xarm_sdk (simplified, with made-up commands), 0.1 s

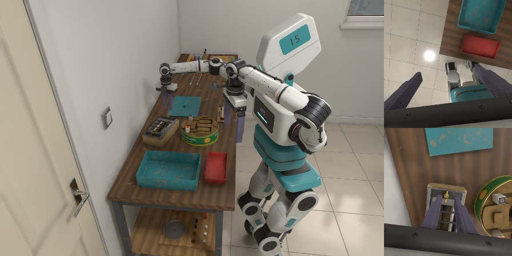R 518 -559 144, 0 0 -100, -80 59 0, 30. L 346 141 387, 0 0 -100, 0 -100 0, 128. Base. Camera 698 1046 1025, -17 -82 -54, -97 22 -3
right.set_servo_cartesian([517.7, -559.3, 143.9, 179.9, -0.2, -126.5])
right.set_gripper_position(197)
left.set_servo_cartesian([345.6, 141.0, 387.2, 180.0, -0.1, 0.0])
left.set_gripper_position(850)
base.move(0.0, 0.0, 0.0)

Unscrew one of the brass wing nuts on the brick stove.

right.set_servo_cartesian([517.8, -558.5, 144.3, 180.1, -0.3, -126.2])
left.set_servo_cartesian([345.5, 140.9, 387.2, 180.0, 0.0, 0.0])
base.move(-0.3, 0.0, 0.0)
